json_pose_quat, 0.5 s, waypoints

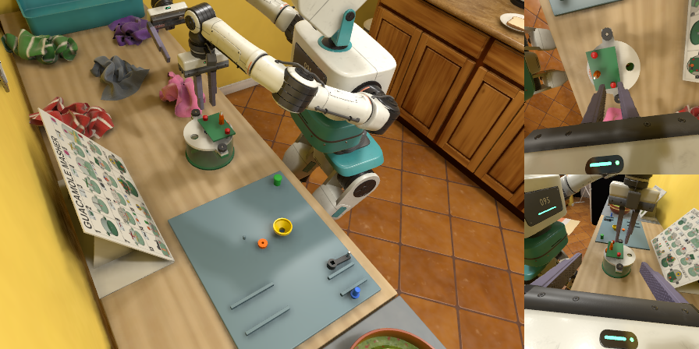R 464 -216 242, -16 89 -42, 98 17 0, 128. L 466 -21 186, 0 0 -100, 99 12 0, 26. Base. Camera 696 851 893, -29 -59 -75, -92 39 6
{"right": {"position": [0.464, -0.216, 0.242], "rotation": [0.411, -0.542, -0.647, -0.345], "gripper": 0.128}, "left": {"position": [0.466, -0.021, 0.186], "rotation": [0.000, -0.664, -0.748, 0.002], "gripper": 0.026}, "base": [0.000, 0.000, 0.000]}

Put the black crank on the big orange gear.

{"right": {"position": [0.464, -0.215, 0.242], "rotation": [0.410, -0.543, -0.647, -0.344]}, "left": {"position": [0.422, 0.126, 0.169], "rotation": [0.001, -0.773, -0.634, 0.002], "gripper": 0.040}}
